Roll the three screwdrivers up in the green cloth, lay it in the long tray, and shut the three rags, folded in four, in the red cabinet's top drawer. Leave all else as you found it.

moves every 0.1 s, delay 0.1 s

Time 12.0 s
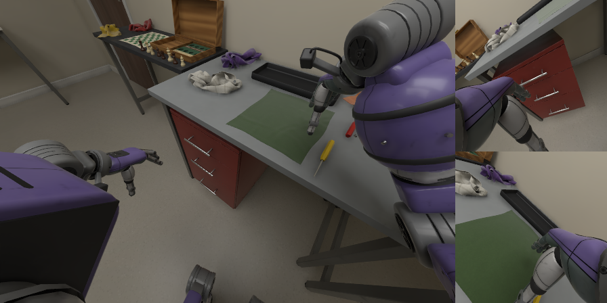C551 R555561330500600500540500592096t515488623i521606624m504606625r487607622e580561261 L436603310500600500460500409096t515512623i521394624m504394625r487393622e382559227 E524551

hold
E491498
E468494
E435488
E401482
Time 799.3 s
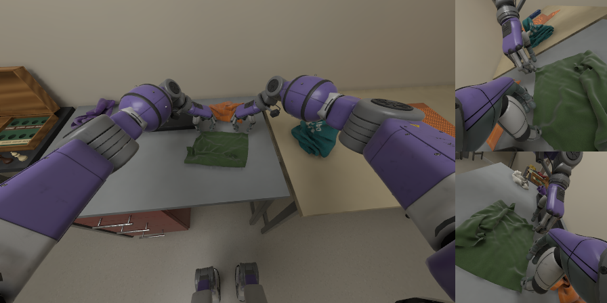C555 R516622367500600500402500521034t515522624i524571625m507572625r490540566e571553301 L475624369500600499406500467034t515478624i524428625m506428625r490460566e439558294 E495555

hold
R499504500 L501502500
R498508499 L501505499
R497511498 L501507499
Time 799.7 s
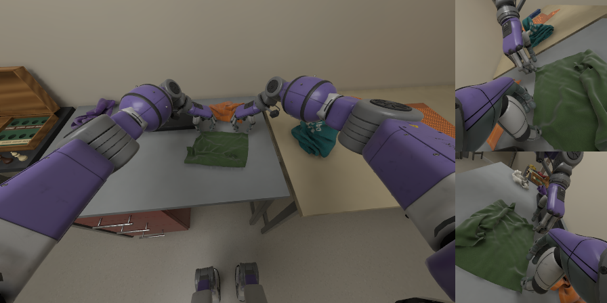C555 R516623367500600500402500521034t515522624i524571625m507572625r490540566e571553301 L475624369500600500406500467034t515478624i524428625m506428625r490460566e439558294 E495555

R497511499500499500500 L501508499
R498511499 L502508499
R499511499 L501508500
R499510499 L501507500
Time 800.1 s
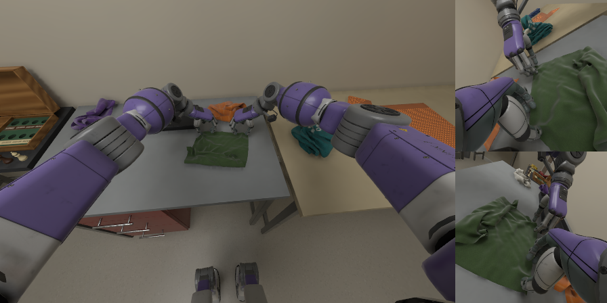C555 R515627366500600500402500520034t515522624i524571625m507572625r490540566e568556301 L476628368500600500406500467034t515478624i524428625m506428625r490460566e442559294 E495555

R500509500 L501507500
R500507500 L500507500
R500506500500499500500 L500505500
R500504500 L500504500
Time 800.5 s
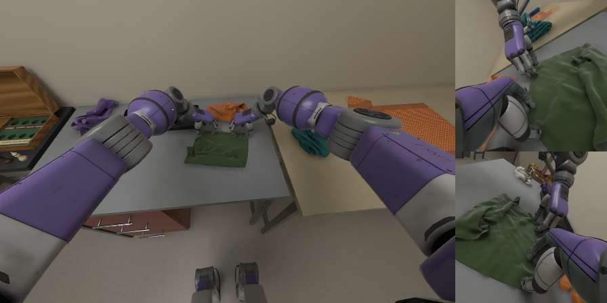C555 R515631366500600500402500520034t515522624i524571625m507572625r490540566e566558301 L476631368500600500406500467034t515478624i524428625m506428625r490460566e446558295 E495555

R500504500 L500504500
L499504500500500500500
Rt499500500
Lm501499500
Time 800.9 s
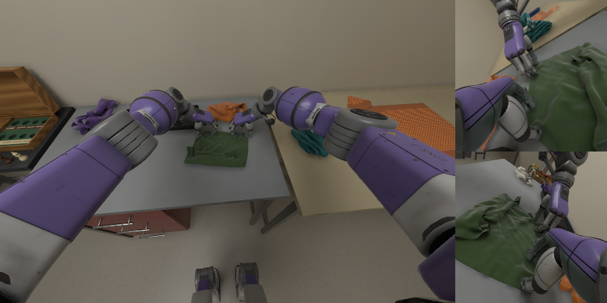C555 R515631367500600500402500520034t516522624i524571625m507571625r490540566e565558301 L476631369500600500406500467034t515478624i524428625m506429625r490460566e449557296 E495555

Ri500501500 Lt499500500
Rt499501501
Rm499500501
R500504500500500500500t499502500i500499500m500499500 Lt499498500i500501500m500501500
Rt499506500i500496500m500495500 L500503500t500496500i500504500m499504500
R500504500m500495500 L501503500
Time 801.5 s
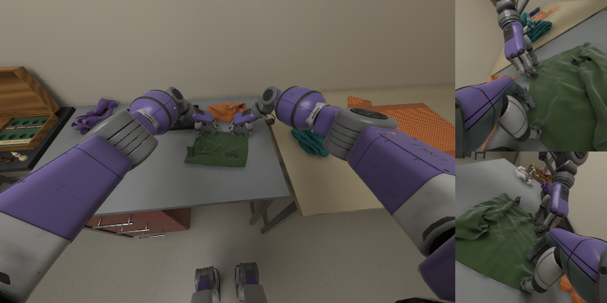C555 R515631366500600500402500520034t515522625i524571625m506571625r490540566e565558302 L476631369500600500406500466033t515477624i524429625m507429625r490460566e449557296 E495555

R499504500i500496500m500495500 Lt500496500i500504500m500504500
Rt500507499i500495500m500495500 L501504500t500496500i500505500m500504500
R498504499i500495500m500495500 L502504500t500496500m500504500
R498504499t500506500i500495500m500495500 Lt500496500i500505500m500504500
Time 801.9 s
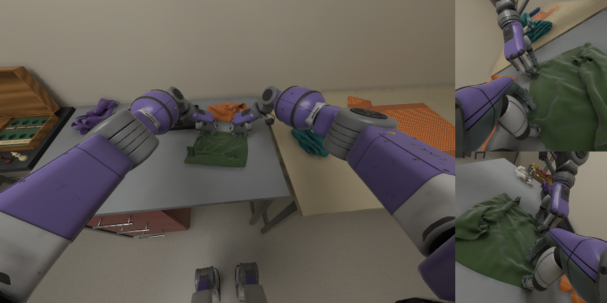C555 R514631367500600500402500520023t515527625i524566626m506564625r490540566e565558302 L477631369500600500406500466025t515474624i524433625m506434625r490460566e450556296 E495555

R498504499t500504500i500494500m500495500e499498501 L501504499t500496500i500505500m500504500
Rt500504500i500494500m500495500 L501504499t500495500i500505500m500504500
R499504500t501505500i500493500m500495500 L501504499t500496500i500506500m500504500
R499504500t501505500i500493500m500495500 L501504499t500495500i500506500m500504500e497503498
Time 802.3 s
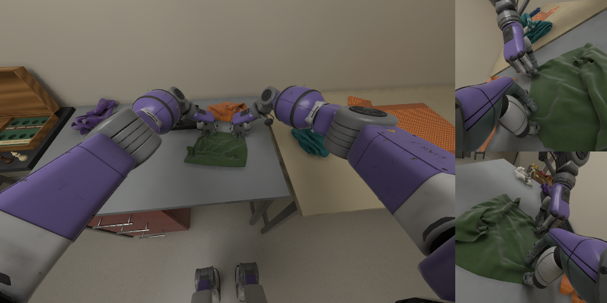C555 R513631366500600500402499520012t515532624i524561626m506558625r490540566e565557302 L478631369500600500406500466016t515470624i524438626m506439625r490460566e452556297 E495555

R499504499t500505500i500492499m500495500 L501504499t500495500i499507500m500504500
Rt500505500i500497499m500495500 L500504499t500495500i499507499m500505500
R501505499t500505500m500494500 L500504499t500495500i500507499m500505500
R501504499t500505500m500494500 Lt500495500i500502499m500505500
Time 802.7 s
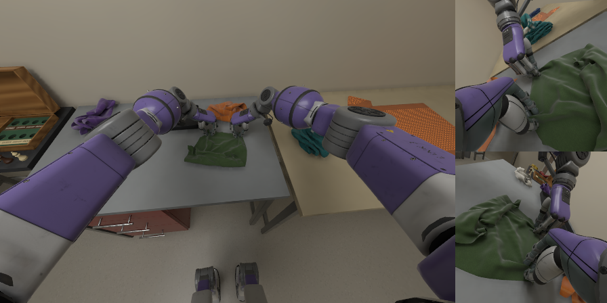C555 R512631366499600500402499520001t515538625i525556626m506551626r490540566e564557302 L479631369501600500406501466005t515464625i524444626m506445625r490460566e451556296 E495555

Rt500507500 L499504499t500495500m500505500
R501505499t501508498i499495499m500496498 Lt500494500m500505500
Rt502518493i498491497m499491495r500500498 Lt500494500m500506500
Rt503527488i497487495m498487492r500500497 Lt501489496i499505498m499505497r500500499
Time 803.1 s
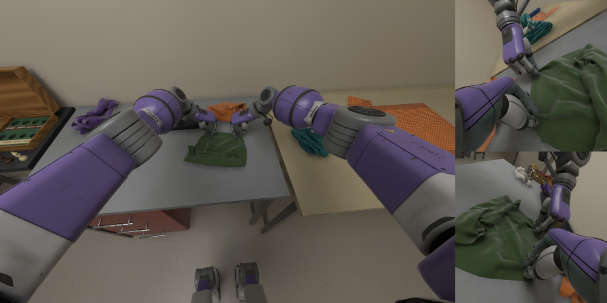C555 R512631367500600500402499520000t515539626i524554625m507550627r490540566e564557302 L479631369500600500406500467000t515462626i524445625m507448626r490460566e452556297 E495555

Rt503529486i497488495m497485491r500500497 Lt502478491i498510497m499510494r500500497
Rt503529487r500500497 Lt503469486i497514495m498514491
Rr500500497 Lr500500497
Rr500500497 Lm497514492r500500497
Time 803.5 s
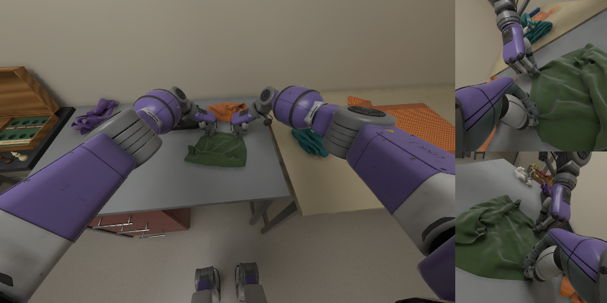C555 R512631366500600500402499520000t515540625i524551624m507549626r490540562e564557302 L479631369500600500406500467000t516461625i524448625m508448626r490460563e452556297 E495555

Rm497486492r500500497
Rr500501497 Lr500500497
hold
Rr500501498 Lr500499497
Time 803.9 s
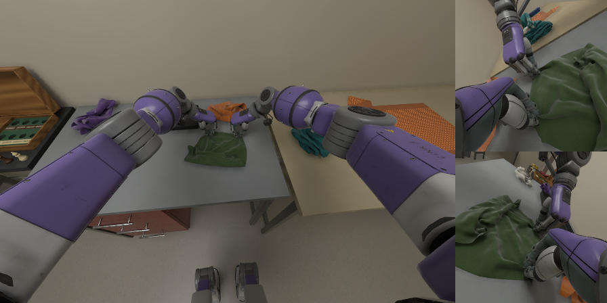C555 R512631366500600500402499520000t516540625i524551625m508549626r490541558e564557302 L479631369500600500406500467000t516461625i524448625m509448626r490460560e452556297 E495555

Rr500501498
Rr500501499 Lr500499498
Rr500501499 Lr500499498
Lr500499499
Lr500499499
hold
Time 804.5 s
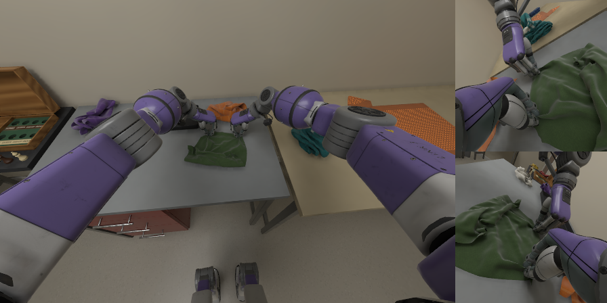C555 R512631367500600501402499520000t516540625i524551625m508549626r490543556e564557302 L479631369500600500406500467000t516461625i524448625m509448626r490457556e452556297 E495555

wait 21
R500500499500500500500 L499500500500500500500e481509495
R500495498501500500500 L499495498501501500500e466514492
R500489497502500500500 L498489496502501500500e461511490
R500484495503500500500 L499484494503501500500
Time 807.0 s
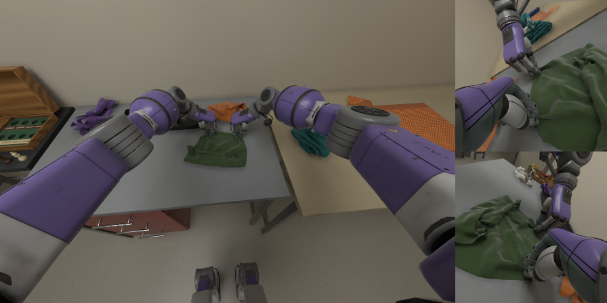C555 R512630366500600501402499520000t516540625i524551625m508550626r490543556e566556301 L478630368500600501406500467000t516461625i524448625m509448626r490457556e445559295 E495555

R501484492503500500500 L500484492503501500500
R501483492503500501500 L499484492503502500500
R500483492503500501500 L499484492503502500500
R499484490503500500500 L499484490503501500500
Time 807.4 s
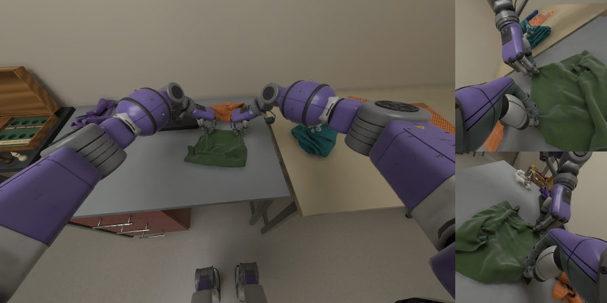C555 R512623364499600506402498520000t516540625i524551625m508550626r490543556e575553300 L478623366499600506405501469000t516461625i524448625m509448626r490457556e431561291 E495555

R499482488504500500500 L499483488504500500500
R499482486504500501500 L498483486505500500500
R499483484505500501500 L499483484505500500500
R499484483505500500500 L499483482505500500500
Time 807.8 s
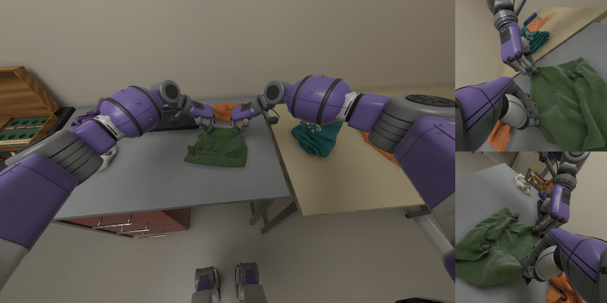C555 R512615359499599512402497520000t516540625i524551625m508550626r490543556e583548298 L477615362499599512405502470000t516461625i524448625m509448626r490457556e420560287 E495555

R499486481505500500500e518486493 L499485481505500500500
R499488480505499501500e516487493 L499488480505501500500
R498492480505499501500 L498492480505501500500
R498494479506500501500 L498494479506500500500
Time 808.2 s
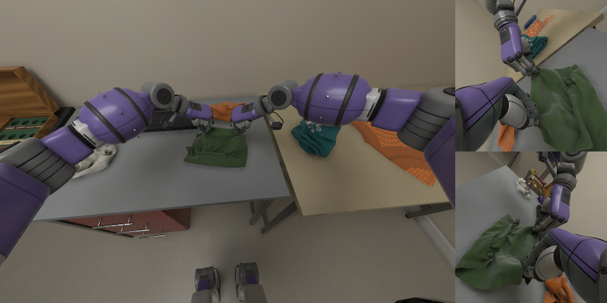C555 R511609351499598520402495519000t516540625i524551625m508550626r490543556e591542295 L477609354498598520405504470000t516461625i524448625m509448626r490457556e410560281 E495555

R498495477506500501500 L498496477506500500500e480498484
R499495476506500501500 L499496476506500500500
R499497476506500500500 L499497476506500501500
R498498476506500500500 L498498476506500501500
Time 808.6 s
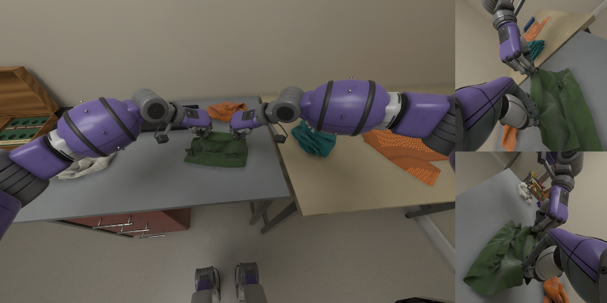C555 R511606342497596529402492519000t516540625i524551625m508550626r490543556e597541290 L476606345498596529405507471000t516461625i524448625m509448626r490457556e401559274 E495555

R498499476506500501500 L498499477506500500500
R498501477507500501500 L498500478506500500500
R498504478507500500500 L499503478506500501500
R498507478507500500500 L499507477507500501500
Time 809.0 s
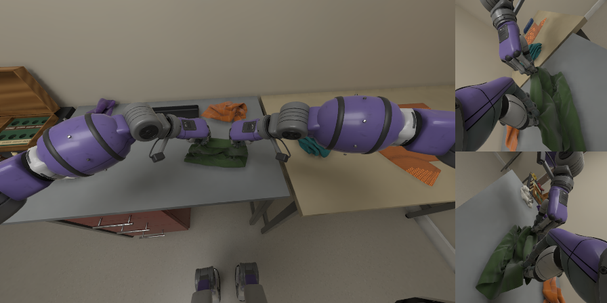C555 R510606333497593538402489518000t516540625i524551625m508550626r490543556e602545285 L475606336497592538405509471000t516461625i524449625m509448626r490457556e395560266 E495555

R498509478507500501500 L498510477507500500500
R499512477507500501500 L498512478507501500500
R499513479507499500500 L499514479506501501500
R499514480507499500500 L499514480506500501500
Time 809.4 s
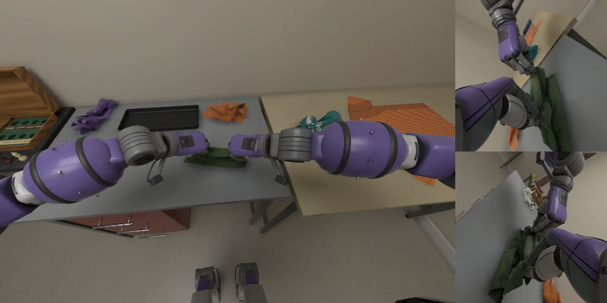C555 R509609323496588547402487517000t516540625i524551625m508550626r490543556e605552279 L475609326497588547405511472000t516461625i524449625m509448626r490457556e391564257 E495555

R498514482507500501500 L499513481507500501500
R499513483506500501500 L499513483507500501500
R499513484506500500500e500515488 L499514485506500500500
R499515486506500500500e500515488 L499514486506500500500
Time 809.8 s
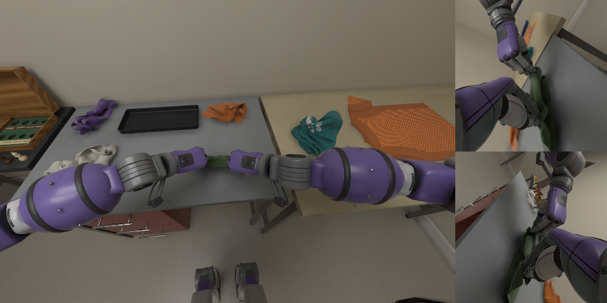C555 R508614316495583555402484515000t516540625i524551625m508550626r490543556e606560272 L474614319495583556404512474000t516461625i524449625m509448626r490457556e390568248 E495555

R499515487506500501500e499516486 L499515487506500501500
R499514487506500501500e499515485 L499515487506500501500
R499514488506500500500 L499514488506500501500
R499514489506500500500 L499513489506500500500
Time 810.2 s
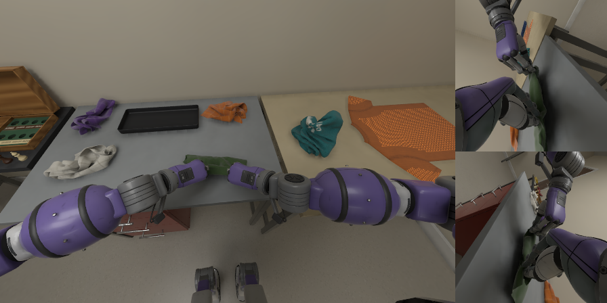C555 R508620310495578562403482514000t516540625i524551625m508550626r490543556e606566266 L474620313495578563404514475000t516461625i524449625m509448626r490457556e390572240 E495555

R499512490506500500500 L499512490505500500500
R499511491505500501500 L499511491504500500500
R500510492504500500500 L500510492504500501500
R500510493503500500500 L500509493504500501500
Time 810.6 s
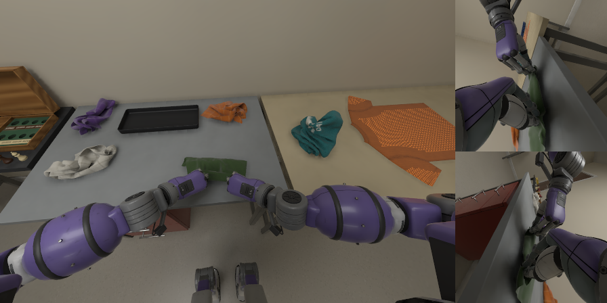C555 R507625306494573569403481512000t516540625i524551625m508550626r490543556e605572261 L473625309495573568404516476000t516461625i524449625m509448626r490457556e391576232 E495555

R500507495503500500500 L500507495503500500500
R499505496 L499505496502499500500
R499502498501500500500 L500503498
R500501499
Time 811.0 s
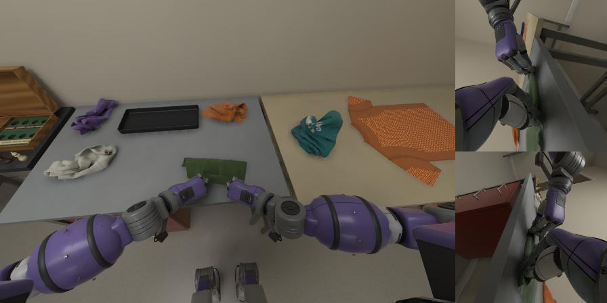C555 R507628304494570571403480511000t516540625i524551625m508550626r490543556e604574257 L473628307494570571404516476000t516461625i524449625m509448626r490457556e393578227 E495555

hold
hold
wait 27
R501500500t502521490i498495497m498491494r500500502 L499500499t501477490i498506497m497509494r500500502
R502500500t500504497i499506500m499505498r500499505 Lt500495497i499495500m498497498r500501505
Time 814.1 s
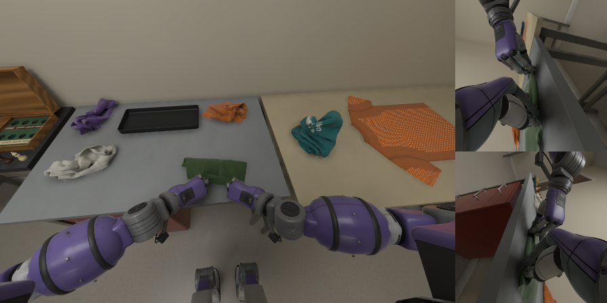C555 R507628304494570572403480511000t516540625i524551625m508550626r490543556e604575257 L473628307494570572404516476000t516461625i524449625m509448626r490457556e393579227 E495555

R502500499t499489499i501516501m499515500r500499507 L498500499t499511499i500487501m498486500r500500507
Rt499485500i500515501m499516500r500497507 Lt499516499i500486500m499484500r500503507
R501501499t499484501i500512501m499514501r500499505 L498501499t499516500i500488500r500502506
Rt500493500i500504500m499506500r500499503 L498501499t500507500i500494500m500495500
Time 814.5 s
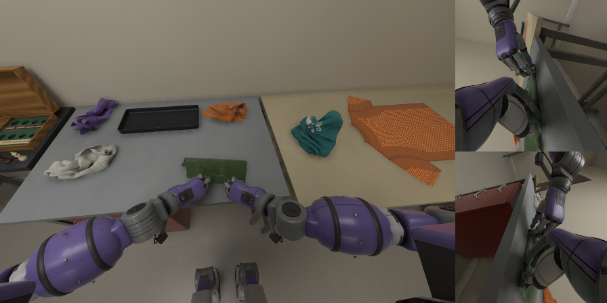C555 R508628304494570572403480511021t515529624i524566625m507565625r490540564e605574257 L472628306494570572404516476021t515471624i524435625m507434625r490459564e393578226 E495555

R501500500t500498500
R501500500r500500501
Lm500501500
hold
hold
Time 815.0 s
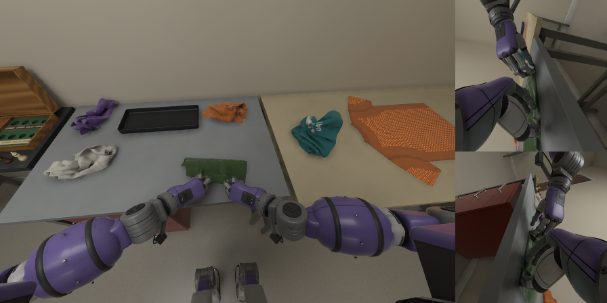C555 R508628303494570572403480511028t515525624i524568625m506568625r490540566e605574256 L472628306494570572404516476028t515475624i524431625m507432625r490460566e392578226 E495555

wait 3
R501497497t500494500i500506500m500506500 L499497496t500506500i500494500m500493500
R502494493499500500500t500489500i500512500m500511500 L499494493499500500500t500512500i500488500m500488500
R503491491498500500500t500485500i500515500m500514500 L498491491498500500500t500514500i500486500m500485500
R504489492497501500500m500510500 L497489492497500499500t500510500
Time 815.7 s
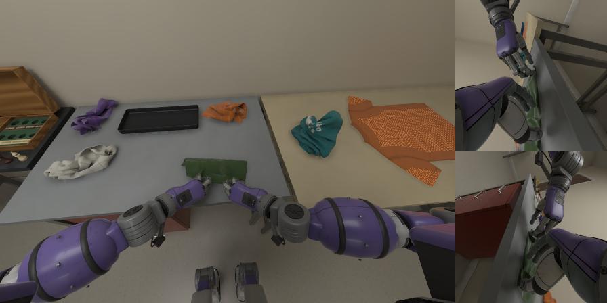C555 R509627302494570571403481511045t515517624i524577625m506577625r490540566e606573256 L472627304494570571404516476045t515483624i524423625m507423625r490460566e391577225 E495555

R505488497493504502500 L495488496494497497500
R506487502490507504500 L493487501491493495500
R507487506488509505500 L491487505489491494500
R508487507487509505500 L490487506488490493500e492486512
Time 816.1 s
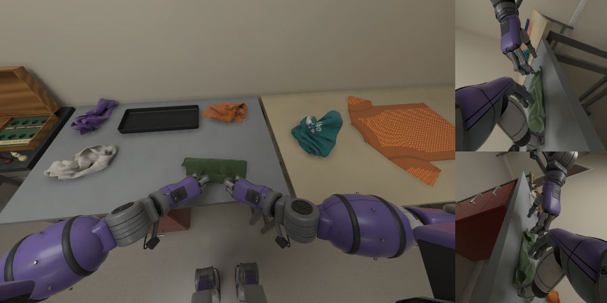C555 R511622300496578563405479521060t515509624i524584625m506584625r490540566e608570256 L469622302494577563407518468059t515490624i524416625m507416625r490460566e388573226 E495555

R509487508487510505500 L489487507488490493500e491485512
R510487508487510505500 L489486508488490492500e492486511
R510488509487510505500 L489489509488490492500e494488509
R510489510487510505500 L488489510488490493500e495489509
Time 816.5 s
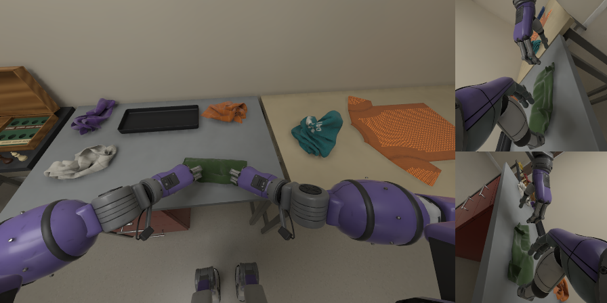C555 R516617303498588547410477538060t515509624i524584625m506584625r490540566e611564259 L465617305495588547415521451059t515490624i524416625m507416625r490460566e385567231 E495555

R509491510488511505500 L489491510489490494500
R508493509490512504500 L490494508490489494500
R508493509492514503500 L491494508492488495500
R507495508493515502500e498499506 L491494508493487497500
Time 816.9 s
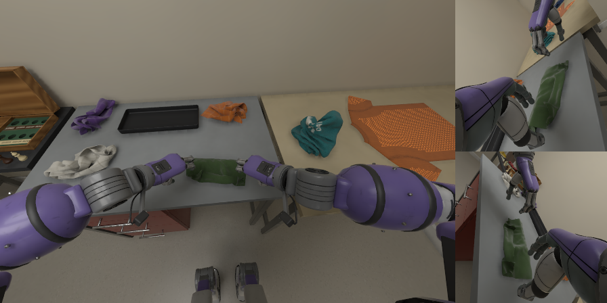C555 R519613306498595532420479556060t515509624i524584625m506584625r490540566e612560261 L460614308497595532426519436059t515490624i524416625m507416625r490460566e383563234 E495555

R507495508493516502500 L492494509494486497500
R506495509493516502500 L493495508494486497500
R506495509494516502500 L492496508494486498500
R506495509494516502500 L492496509494487498500
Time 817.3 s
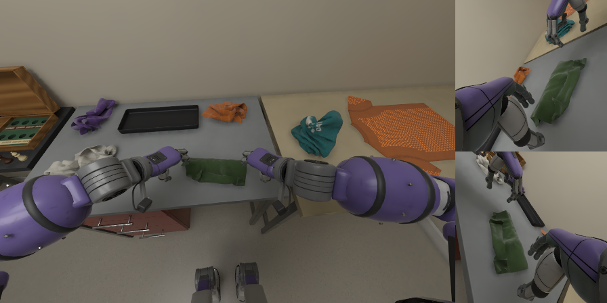C555 R522611310501598522436484575060t515509624i524584625m506584625r490540566e611560263 L457611311496597522441515420059t515490624i524416625m507415625r490460566e384565236 E495555

R506496509493516502500 L492496509494487497500
R506496510493516502500 L492496509494487497500
R506497510494516502500 L493496510494487497500
R505498509494515502500 L494497510493487497500
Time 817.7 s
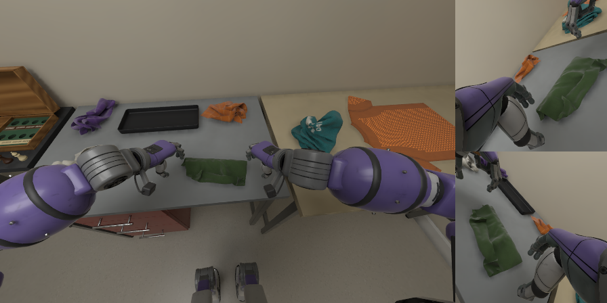C555 R525610313502599512456490589060t515509624i524584625m506584625r490540566e609562266 L453610315497599512459510410059t515490624i524416625m507415625r490460566e386567239 E495555

R505498510494515502500 L493498510494487498500
R505498510494515502500 L493499509494487498500
R504499508495513502500 L495499508495489498500
R503500506496509501500 L497499505497492498500
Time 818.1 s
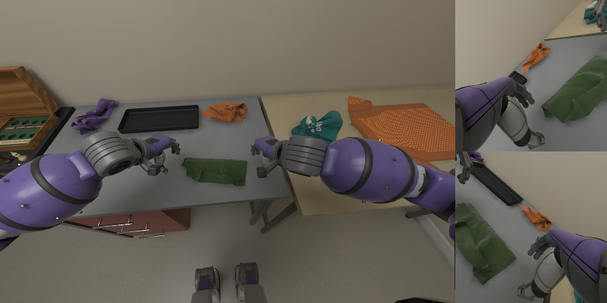C555 R527609317500600503478498597060t515509624i524584625m506584625r490540566e606564268 L451609318499600502477502403059t515490624i524416625m507415625r490460566e389569243 E495555

L498500503498496499500
L499500501
R500500500500500500500 L500500500
hold
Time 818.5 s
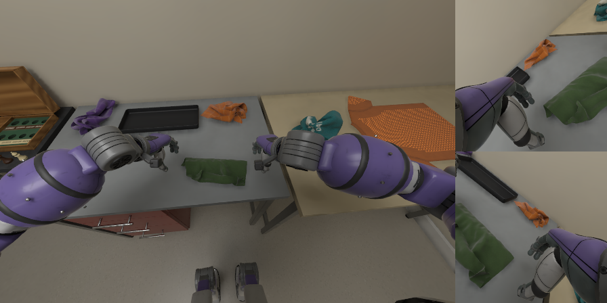C555 R528609318500600500483500599060t515509624i524584625m506584625r490540566e604565270 L450609319501600500482500402059t515490624i524416625m507415625r490460566e390570245 E495555

R499500501 L501501501t500498500i500502500m500503500
R494504504500502500500e493503506 L504504504500499500500t500494500m500502500r500500499
R488508507500504500500 L508508509500497500500t500498500r500500499
R484511510500505500500 L512511513500496500500m500501500r500499500
R481513513500506500500 L514513514500495500500r500500501
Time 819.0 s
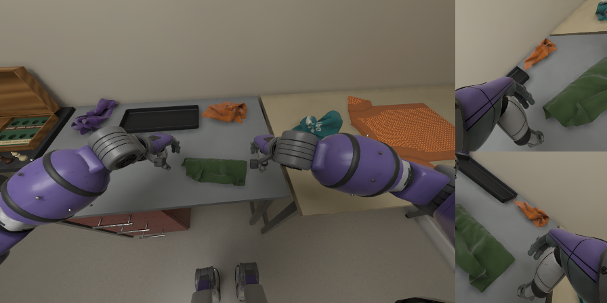C555 R525611320500600500486500599060t515509624i524584625m506584625r490540566e601567272 L452611321500600500484500401054t515487624i524418625m507417625r490460566e392573247 E495555

R483514512500507500500 L513513513501494501500
R484514510501507500500 L511514512501494501500
R488514507501507500500 L509514509500495500500
R491512505500506500500 L506513505500496500500
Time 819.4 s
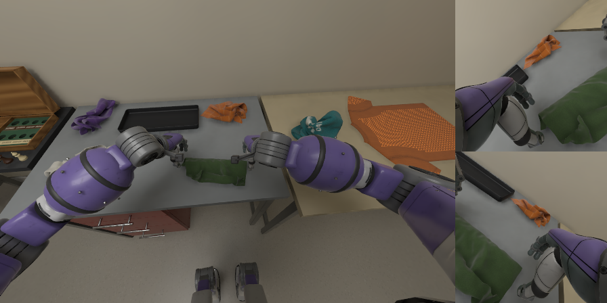C555 R518617324500600500496500600060t515509624i524584625m506584625r490540566e591574276 L457617327500600500492500400055t515488624i524418625m507418625r490460567e400579251 E495555

R494512503 L505512503
R495512502500502500500 L504512502501499500500
R497512501 L503511502
R497511501501501500500 L502511501500499500500
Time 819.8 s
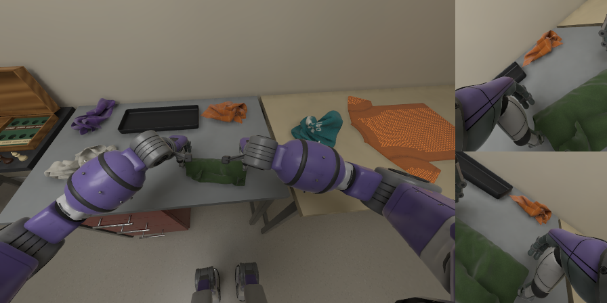C555 R515622326500600499502501600060t515509624i524584625m506584625r490540566e587577277 L459622329500600500496500400055t515488624i524418625m507418625r490460567e404582252 E495555

R498509501 L501509500
R499506500500501500500 L501507500
R500503500
hold
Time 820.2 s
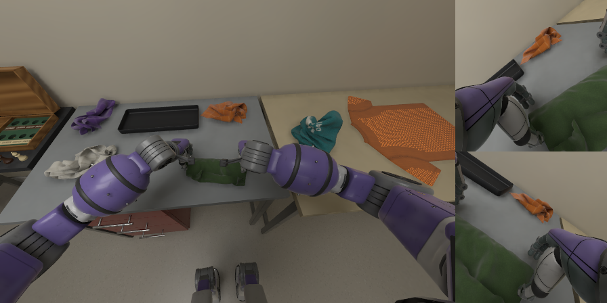C555 R514626327500600500503500600060t515509624i524584625m506584625r490540566e585579276 L460626329500600500497500400055t515488624i524418625m507418625r490460567e405584251 E495555

hold
hold
R500501500e501498502 L500501500500499500500
R500503500e501498502 L500503500500498500500e500500501
R501504500 L500504500500497500500e501501501
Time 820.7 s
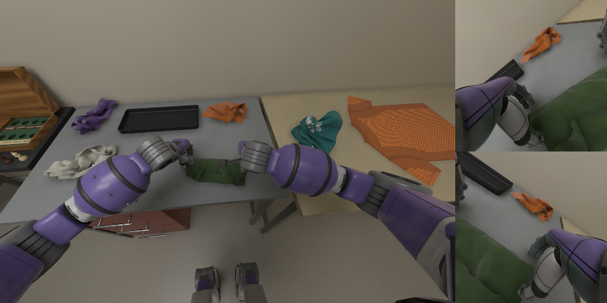C555 R514626327500600500503500600060t515509624i524584625m506584625r490540566e585579276 L460626329500600500497500400055t515488624i524418625m507418625r490460567e406584251 E495555

R501505500 L500504500500496500500e503502500
R500505500 L501505500500495500500
R500505500 L500506500500495500500
R500506500 L500506500500496500500
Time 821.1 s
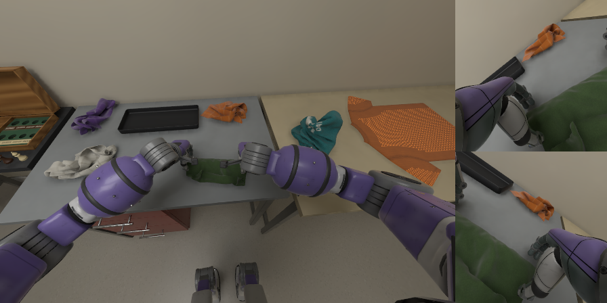C555 R514628327500600500503500600060t515509624i524584625m506584625r490540566e585579276 L460628329500600500503500400055t515488624i524418625m507418625r490460567e407585251 E495555

R500505500 L500505500500496500500
R500504500 L500504500500497500500
R500503500 L500503500500498500500
hold
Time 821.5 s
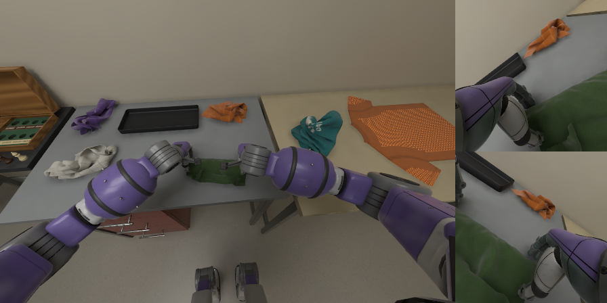C555 R514630327500600500503500600060t515509624i524584625m506584625r490540566e585580275 L460630329500600500509500400055t515488624i524418625m507418625r490460567e409586251 E495555

hold
hold
Rt500507500i500495500m500495500 Lt500495500i500505500m500505500
hold
Rt500506500i500495500m500495500 Lt500495500i500505500m500505500
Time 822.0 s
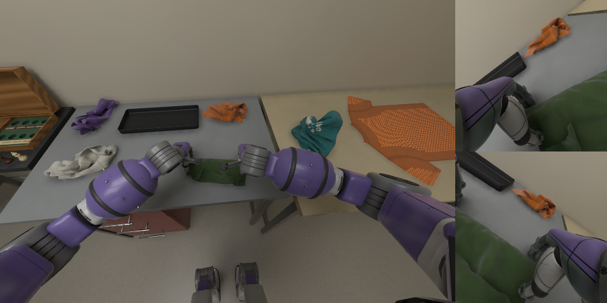C555 R514631327500600500503500600054t515512624i524582625m506581625r490540566e585580275 L460630329500600500509500400050t515486624i524421625m507421625r490460567e409587251 E495555

Rt500504500i500495500m500495500 Lt500496500i500505500m500505500
Rt500504500i500495500m500495500 Lt500496500i500505500m500505500
Ri500495500m500495500 Li500505500m500505500
Rt500504500i500495500m500495500 Lt500496500i500505500m500505500
